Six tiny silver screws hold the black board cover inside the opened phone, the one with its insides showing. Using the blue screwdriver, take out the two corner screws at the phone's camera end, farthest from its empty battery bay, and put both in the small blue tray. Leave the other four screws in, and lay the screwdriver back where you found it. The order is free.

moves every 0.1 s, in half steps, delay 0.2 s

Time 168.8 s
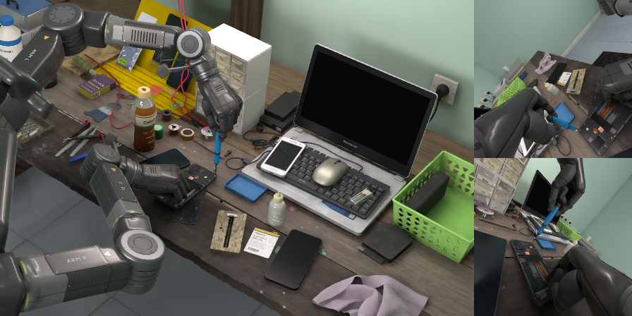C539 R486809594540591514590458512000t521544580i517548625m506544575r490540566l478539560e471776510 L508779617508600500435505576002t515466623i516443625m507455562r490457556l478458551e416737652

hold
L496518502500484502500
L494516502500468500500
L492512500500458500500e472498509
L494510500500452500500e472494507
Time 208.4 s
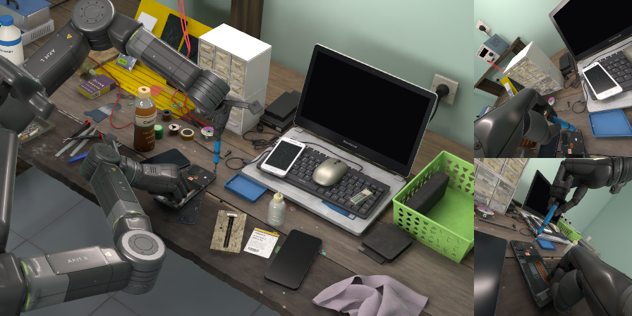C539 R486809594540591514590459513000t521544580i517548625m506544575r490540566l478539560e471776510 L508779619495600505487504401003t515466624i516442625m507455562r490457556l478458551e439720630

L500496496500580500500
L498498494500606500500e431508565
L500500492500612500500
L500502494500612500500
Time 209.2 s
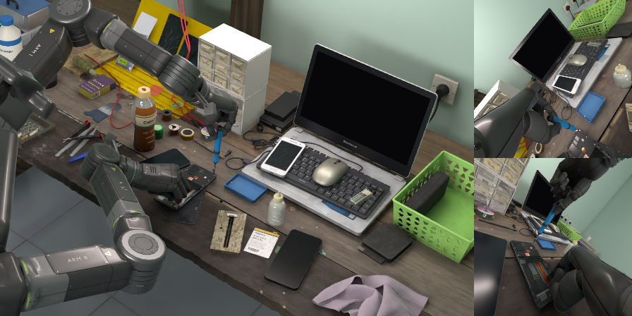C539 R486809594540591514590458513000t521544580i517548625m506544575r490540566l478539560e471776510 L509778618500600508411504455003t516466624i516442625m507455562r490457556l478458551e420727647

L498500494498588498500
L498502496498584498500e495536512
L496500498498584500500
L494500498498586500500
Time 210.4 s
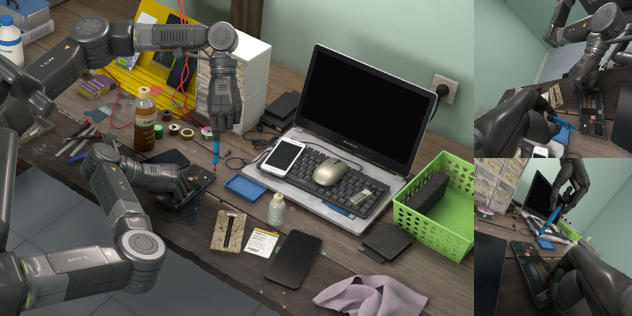C539 R486809594540591514590459512000t521544580i517548625m506544575r490540566l478539560e471776510 L507778616505600494506505600003t515466624i516442625m507455562r490457556l478458551e434740643

hold
hold
hold
hold
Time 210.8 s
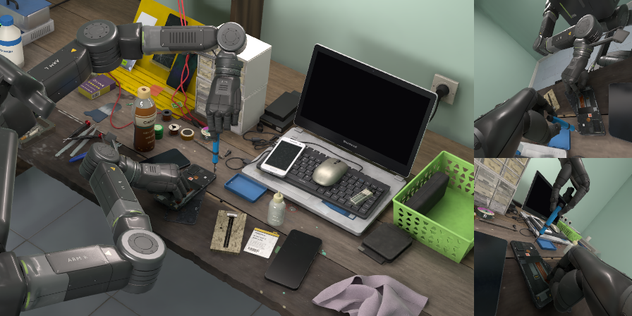C539 R486808595540591514590458513000t521544580i517548625m506544575r490540566l478539560e471776510 L507777616504600494516505599003t515466624i516442625m507455562r490457556l478458551e437740641

L498502500
L498504502
L498506502
L498506500
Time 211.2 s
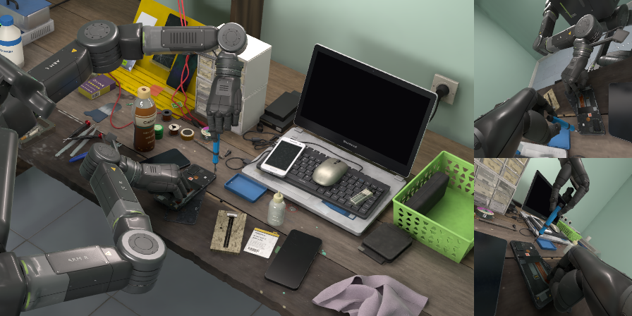C539 R486809594540591514590458513000t521544580i517548625m506544575r490540566l478539560e471776510 L507778616504600494516505599003t515466624i516442625m507455562r490457556l478458551e437740641

L498506498
L496506498
L496506498
L498506498
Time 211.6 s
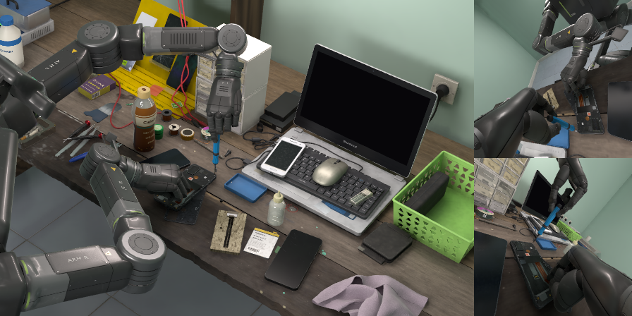C539 R486809594540591514590458513000t521544580i517548625m506544575r490540566l478539560e471776510 L507779617504600494516505599003t514466624i516442625m507455562r490457556l478458551e437740641

hold
Lt502487496
L498504498
L498500498
L498496498
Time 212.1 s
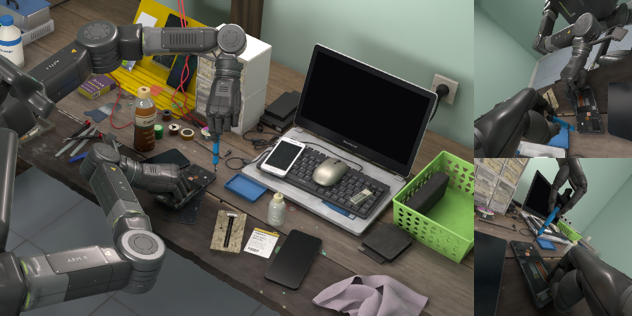C539 R486809594540591514590458513000t521544580i517548625m506544575r490540566l478539560e471776510 L507779617504600494516505599003t514466624i516442625m507455562r490457556l478458551e437740641

L498496498
hold
hold
hold
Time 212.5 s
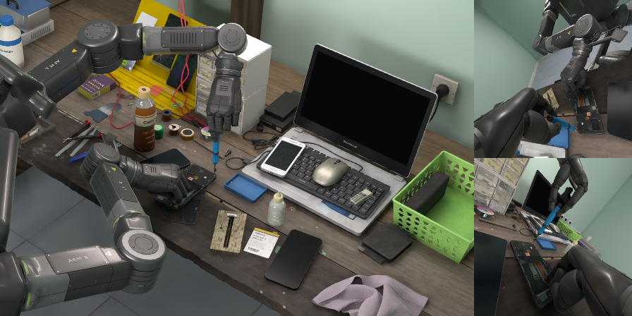C539 R486809594540591514590459513000t521544580i517548625m506544575r490540566l478539560e471776510 L507778617504600494516505599003t515466624i516442625m507455562r490457556l478458551e437740641

L498500496
L498500494
hold
L498502496
L498504498
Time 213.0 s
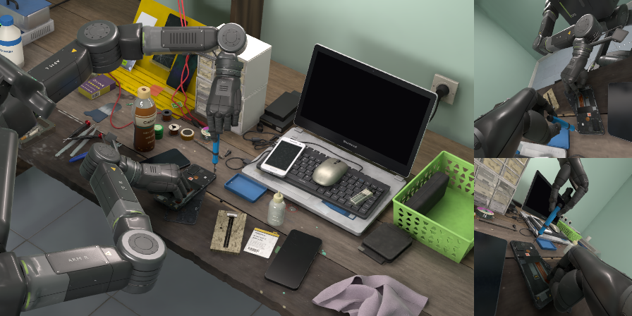C539 R486809594540591514590458513000t521544580i517548625m506544575r490540566l478539560e471776510 L507778616504600494516505599003t515466624i516442625m507455562r490457556l478458551e437740641

L498506498
L498506498
hold
hold
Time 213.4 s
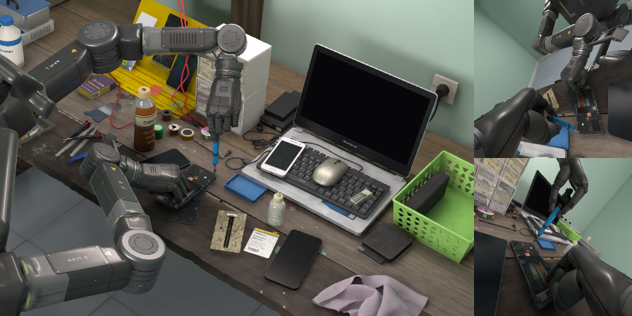C539 R486809594540591514590458513000t521544580i517548625m506544575r490540566l478539560e471776510 L507779616504600494516505599003t515466624i516442625m507455562r490457556l478458551e437740641

L500504498500454500500
L502504496502408500500
L500502500500388498500t503487496
L502502498500390498500
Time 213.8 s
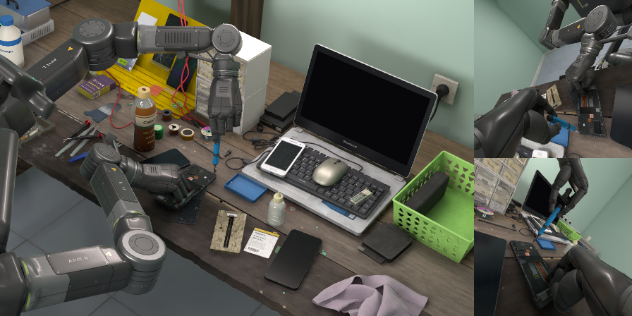C539 R487809594540591514590459512000t521544580i517548625m506544575r490540566l478539560e471776510 L507779616505600496494504600003t515466624i516442625m507455562r490457556l478458551e433740643

L502504496498398498500
L502504496498410498500
L502504498500416498500
L502504500500418500500
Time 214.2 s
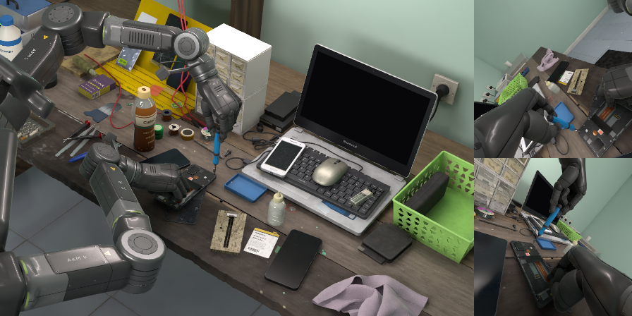C539 R486809594540591514590458512000t521544580i517548625m506544575r490540566l478539560e471776510 L508779616507600501426505568003t516466624i516442625m507455562r490457556l478458551e415737653

L500504500500418500500
L500504500500418500500
L500504500502416500500
L500504500502412500500
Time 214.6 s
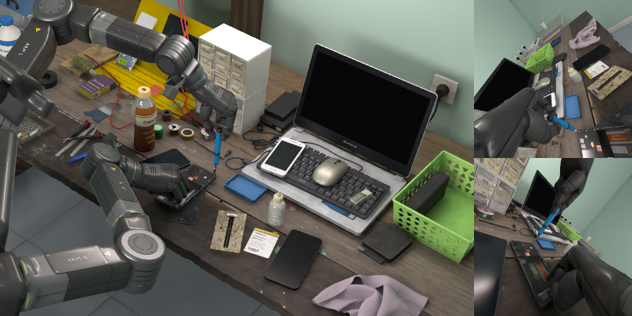C539 R486809594540591514590458513000t521544580i517548625m506544575r490540566l478539560e471776510 L508779617505600504401505515003t516466624i516442625m507455562r490457556l478458551e411730652

L500504502502402500500
L498504504502392500500e569454441
L498504504502386500500e581472436
L498504502502386500500e587500440
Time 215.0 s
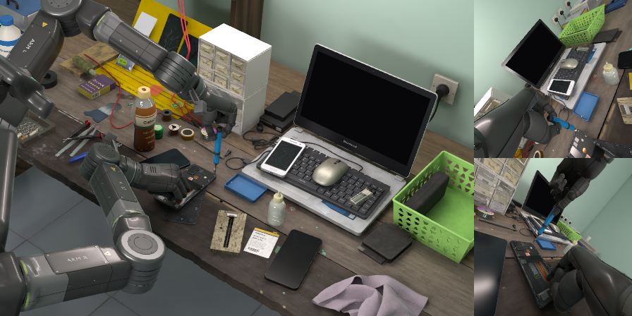C539 R486809594540591514590458513000t521544580i517548625m506544575r490540566l478539560e471776510 L508779618502600506414504450003t516466624i516442625m507455562r490457556l478458551e418719645

L496504500502390500500
L496504500502394500500e580526446
L496498498502426502500e555534469
L496492498500470502500
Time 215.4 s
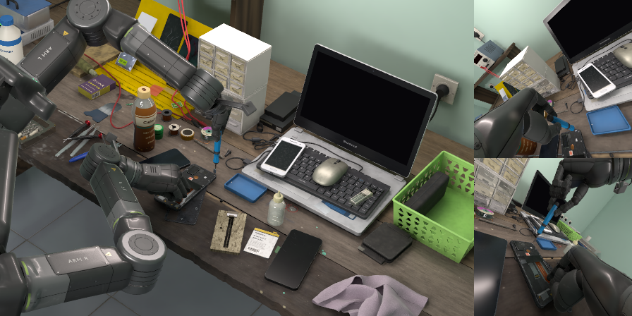C539 R486809594540591514590459513000t521544580i517548625m506544575r490540566l478539560e471776510 L508779619497600506477505403003t516466624i516442625m507455562r490457556l478458551e435717632

L496492498500530500500
L498494496500580500500e448500550
L500498494500606500500
L502500494500612500500
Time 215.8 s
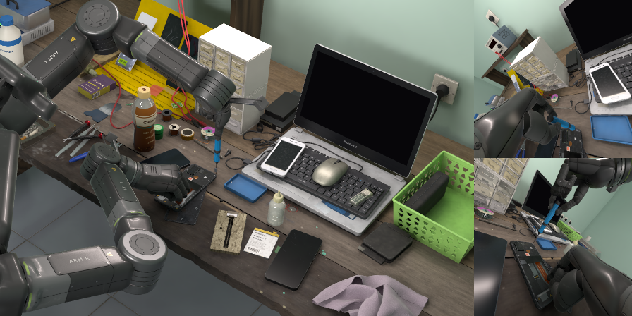C539 R486809594540591514590459513000t521544580i517548625m506544575r490540566l478539560e471776510 L508777619496600506482505402003t516466624i516442625m507455562r490457556l478458551e439720630

L500502492500612500500
L500500492500614498500e421546564
L500498494500606498500
L498500496500598498500
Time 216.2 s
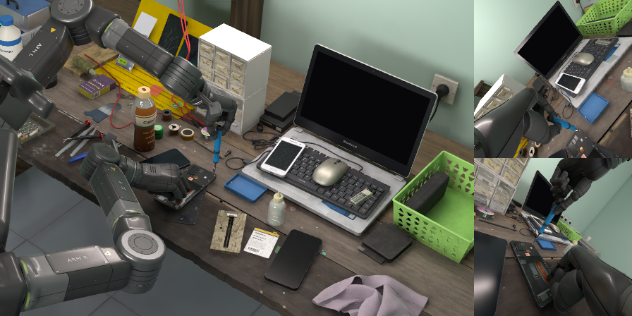C539 R486809594540591514590458513000t521544580i517548625m506544575r490540566l478539560e471776510 L508778618500600507416504446003t516466624i516442625m507455562r490457556l478458551e424724644

L498498494500594498500
L498498494498588498500
L498500496498584498500
L496500498498584500500
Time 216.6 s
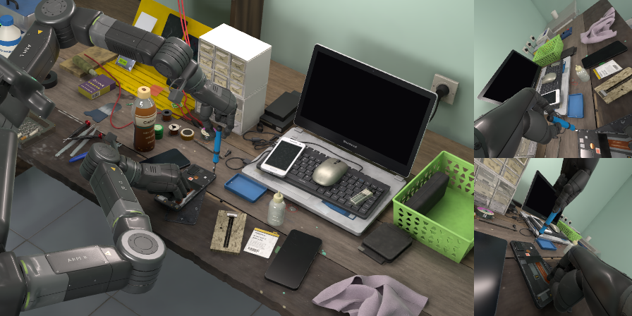C539 R486809594540591514590458513000t521544580i517548625m506544575r490540566l478539560e471776510 L508777617505600505401504515003t516466624i516442625m507455562r490457556l478458551e412732652

L496500498498584500500
L496500496500590500500e544524490
Re500496502 L496502496500598500500
L496502498500608500500t500486496
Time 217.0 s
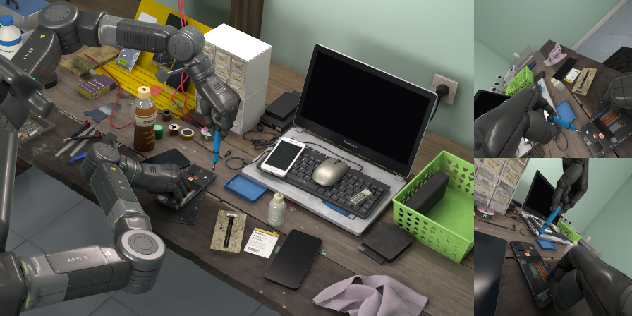C539 R486809594540591514590458513000t521544580i517548625m506544575r490540566l478539560e471776510 L508777616507600501428504569003t516466624i516442625m507455562r490457556l478458551e413737653

L496496498500612498500
L494504498500604500500
L496500496500564502500
hold
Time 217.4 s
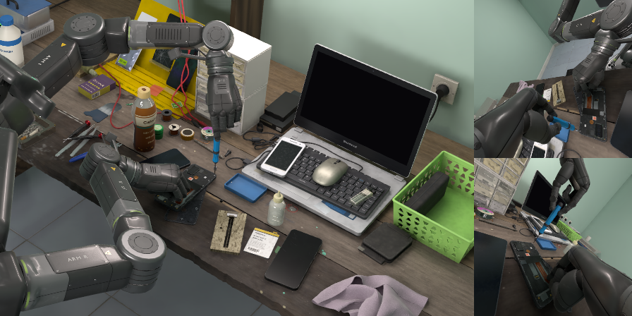C539 R486809594540591514590458512000t521544580i517548625m506544575r490540566l478539560e471776510 L507777616506600495497505600003t515466624i516442625m507455562r490457556l478458551e429739646

hold
L496502500
L498502498500500500500
hold
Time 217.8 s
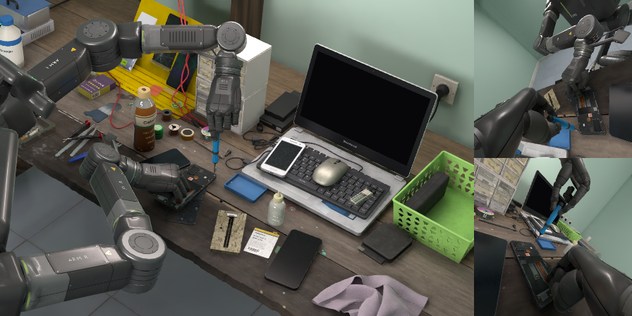C539 R486808594540591514590458513000t521544580i517548625m506544575r490540566l478539560e471776510 L507777616505600494515505599003t515466624i516442625m507455562r490457556l478458551e436739641

L500502500
L498504504
L498506504502500500500
L498506502
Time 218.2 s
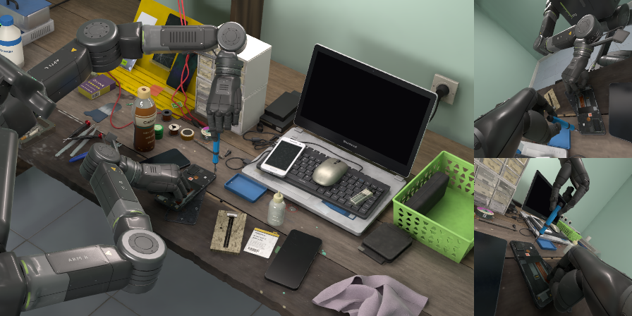C539 R486809594540591514590459513000t521544580i517548625m506544575r490540566l478539560e471776510 L507777616504600494515505599003t515466624i516442625m507455562r490457556l478458551e436739641

L498506498
L498506498
L498506498
hold
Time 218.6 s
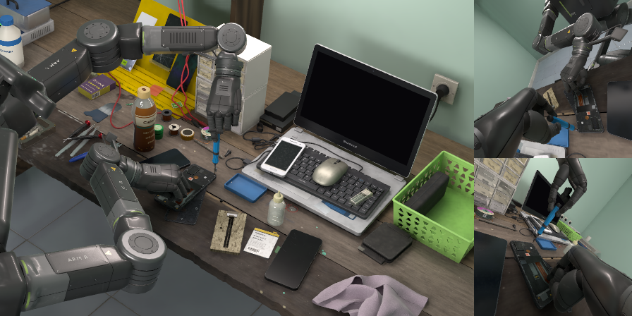C539 R486809594540591514590458513000t521544580i517548625m506544575r490540566l478539560e471776510 L507779617504600495516505599003t515466624i516442625m507455562r490457556l478458551e437739641

hold
L498500498
L498496498t502487495
hold
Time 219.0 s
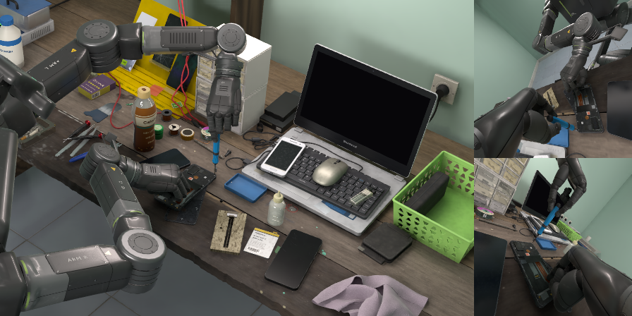C539 R486809594540591514590458513000t521544580i517548625m506544575r490540566l478539560e471776510 L507779617505600495515505599003t515466624i516442625m507455562r490457556l478458551e437740641

hold
hold
hold
hold
L498500494
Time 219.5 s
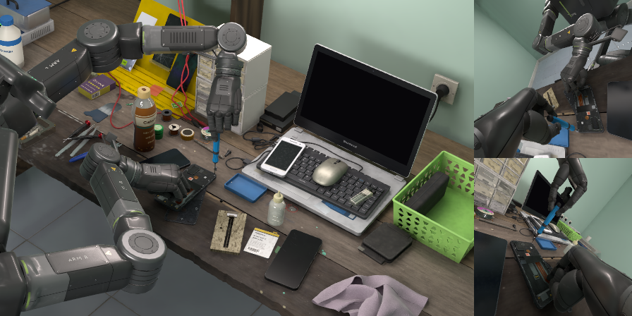C539 R486809594540591514590459513000t521544580i517548625m506544575r490540566l478539560e471776510 L507778617504600495515504599003t515466624i516442625m507455562r490457556l478458551e437739641

L498500490
hold
hold
L498504498
L498506498
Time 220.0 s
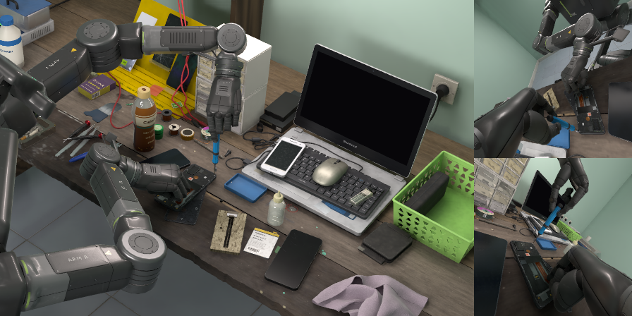C539 R486809594540591514590458513000t521544580i517548625m506544575r490540566l478539560e471776510 L507778616504600495515504599003t515466624i516442625m507455562r490457556l478458551e436739641

hold
hold
L498504496
L498504496500492500500
L500504498500454500500
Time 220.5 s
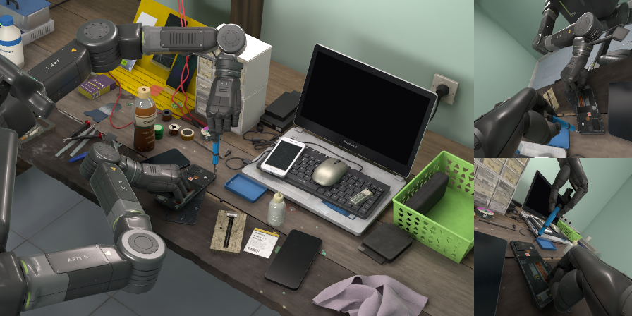C539 R486809594540591514590458513000t521544580i517548625m506544575r490540566l478539560e471776510 L507779616504600495515505599003t515466623i516442625m507455562r490457556l478458551e436739641

L500502498500414500500
L500502500500394500500e406482552
L500504498500392500500
L502504496500400498500e431486527
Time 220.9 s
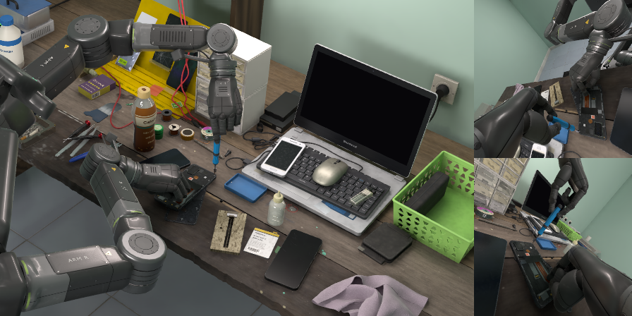C539 R486809594540591514590459513000t521544580i517548625m506544575r490540566l478539560e471776510 L507779616505600497484504599003t515466623i516442625m507455562r490457556l478458551e428739647

L502504496500410498500
L502504498498414498500
L500502500498418498500
L500504500500420500500e494470492
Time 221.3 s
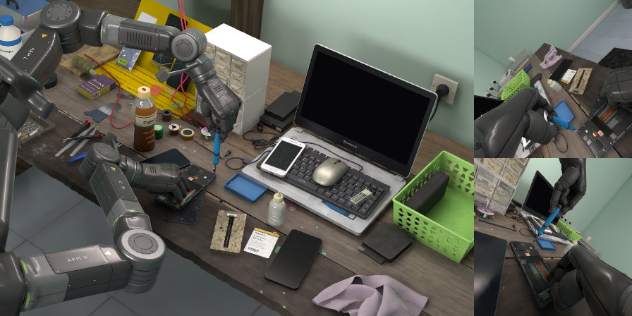C539 R486808594540591514590458512000t521544580i517548625m506544575r490540566l478539560e471776510 L508779616506600502422504563003t515466623i516442625m507455562r490457556l478458551e413735653

L500504500502420500500
L500504500502416500500
L500504500500412500500
L500504502500404502500e554454455
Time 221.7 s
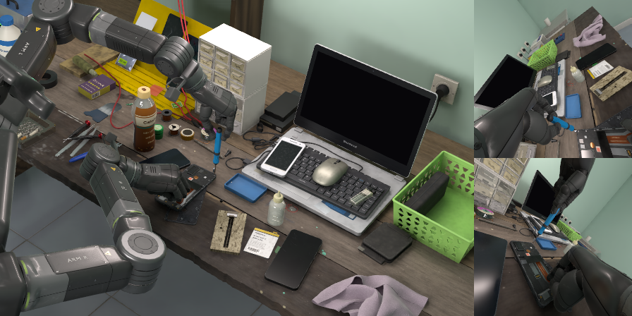C539 R486809594540591514590459513000t521544580i517548625m506544575r490540566l478539560e471776510 L508779617505600504400504509003t515466623i516442625m507455562r490457556l478458551e411728651

L498504502502394502500
L498504502502388502500
L496504502502386500500e587494438
L494504502502388502500e586516444
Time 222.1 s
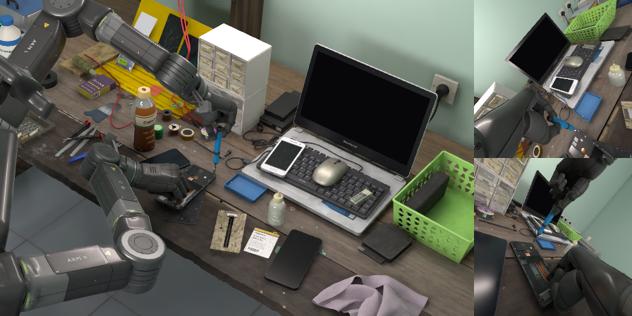C539 R486809594540591514590458513000t521544580i517548625m506544575r490540566l478539560e471776510 L508779618501600506418504443003t515466623i516442625m507455562r490457556l478458551e421718642

L494504502500392502500e582530448
L494498498500424502500t503487496e556528465
L496492496
L498492496500528502500
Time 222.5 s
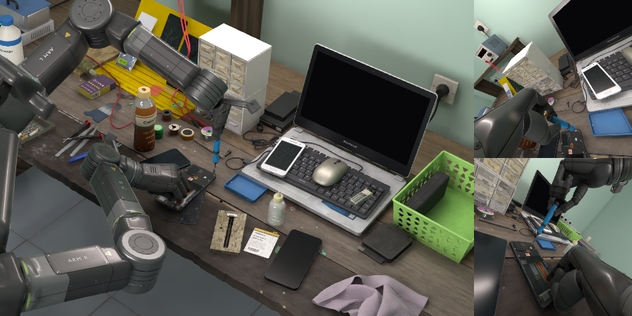C539 R486808594540591514590458513000t521544580i517548625m506544575r490540566l478539560e471776510 L508779619497600505485504401003t515466623i516442625m507455562r490457556l478458551e438719630

L500494494500580500500e450498546
L498498496500606500500
L500500494500612498500
L500502492500614498500e417538572
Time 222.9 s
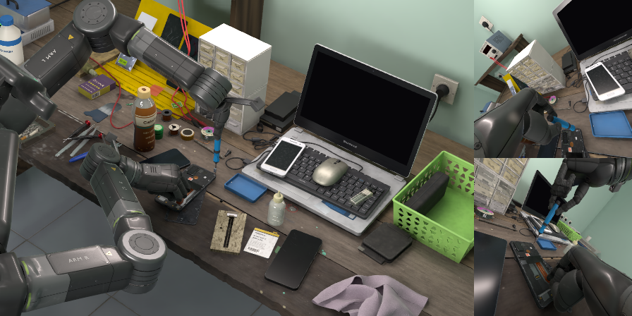C539 R486808594540591514590458513000t521544580i517548625m506544575r490540566l478539560e471776510 L508777618496600505472504404003t516466624i516442625m507455562r490457556l478458551e436720633

L500502492500612498500e423548564
L500502494500606500500
L498500494500600498500
L498498494500594498500t500487496
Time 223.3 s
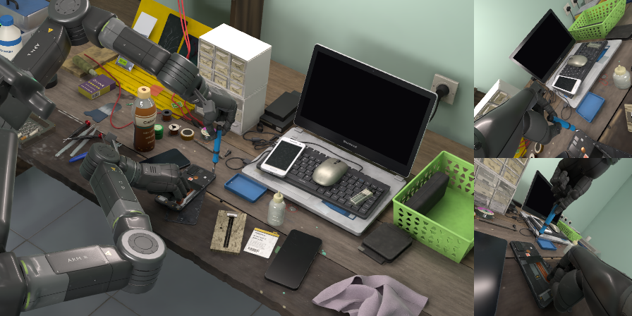C539 R486809594540591514590459513000t521544580i517548625m506544575r490540566l478539560e471776510 L508777618501600506411504455003t516466624i516442625m507455562r490457556l478458551e419727647

L498498496498588498500
L498498496498584498500
L496500498498584498500
L496500498498586500500
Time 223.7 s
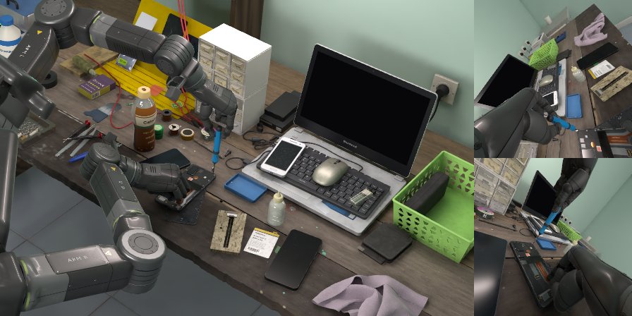C539 R486808594540591514590458513000t521544580i517548625m506544575r490540566l478539560e471776510 L508777617505600505403504522003t516466624i516442625m507455562r490457556l478458551e411733653

Re498498504 L496502496500588500500e544524490
L496502496500598500500
L494502498500608500500
L496500498498612498500
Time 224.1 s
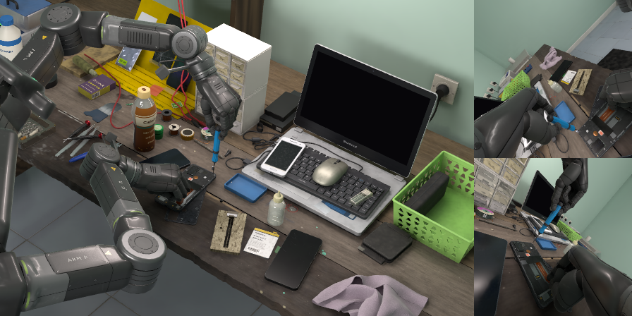C539 R486809594540591514590458513000t521544580i517548625m506544575r490540566l478539560e471776510 L508777616506600500434504575003t515466624i516442625m507455562r490457556l478458551e416738653

L496500496500602500500
L496500496500562500500
L496500498500524500500
L494500500
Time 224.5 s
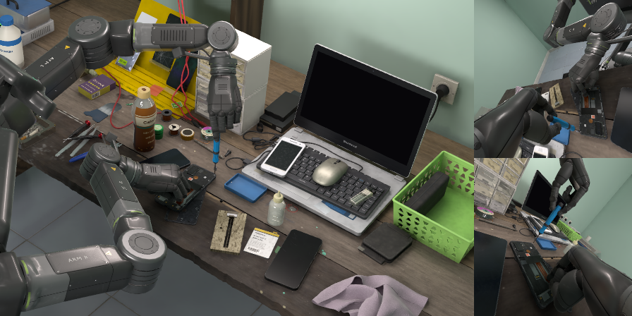C539 R486809594540591514590459513000t521544580i517548625m506544575r490540566l478539560e471776510 L507777616505600495505505600003t515466624i516442625m507455562r490457556l478458551e434740643

hold
hold
L500502500502500502500
L500504502
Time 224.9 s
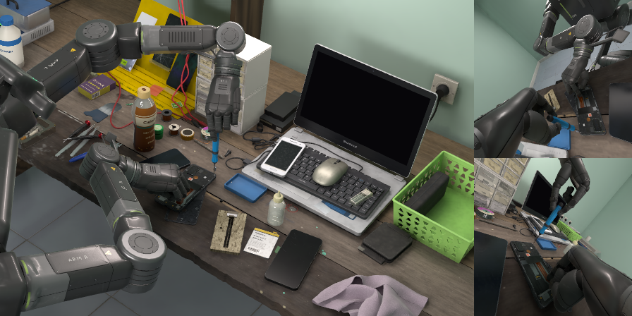C539 R486808595540591514590458513000t521544580i517548625m506544575r490540566l478539560e471776510 L506777616505600494516506599003t515466624i516442625m507455562r490457556l478458551e436740642

L498506502
L496506500
L498506498
L498506496
